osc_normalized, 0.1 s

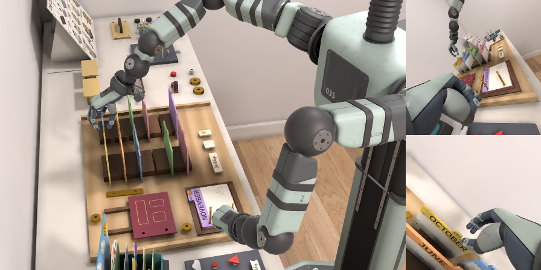R 578 -455 150, 10 7 -99, 96 -25 8, 18, tips 12 24 105, 20 55 105, 6 55 105, -8 34 56. L 423 12 101, -21 -32 -92, -30 92 -25, 0, tips 18 -37 68, 14 -41 105, 5 -36 63, -8 -34 56. Base. Camera 905 812 1087, -36 -71 -60, -89 45 1

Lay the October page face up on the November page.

[0.000, 0.000, 0.000, 0.001, -0.007, -0.001, 0.55, 0.000, 0.000, 0.000, 0.000, 0.000, 0.000, 0.000, 0.000, 0.000, 0.000, 0.000, 0.000, 0.000, 0.000, 0.000, 0.000, 0.000, 0.000, 1.00, 0.000, 0.000, 0.000, 0.000, 0.000, 0.000, 0.000, 0.000, 0.000, 0.000, 0.000, 0.000, 0.000, 0.000, 0.000]
